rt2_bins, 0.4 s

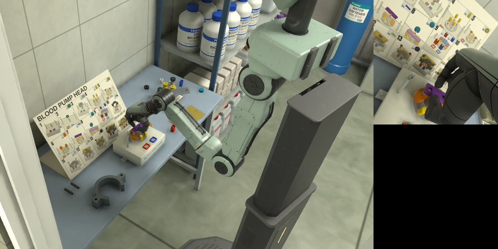R 556 111 129, 1 1 -100, 99 15 1, 8, tips 23 36 129, 24 73 130, 8 54 76, -14 52 67. Base. Camera -391 809 1257, 50 -54 -68, -66 -74 10

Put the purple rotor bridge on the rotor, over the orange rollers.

0 130 130 126 130 130 151 255 128 128 128 128 128 128 128 128 128 128 128 128 128 128 128
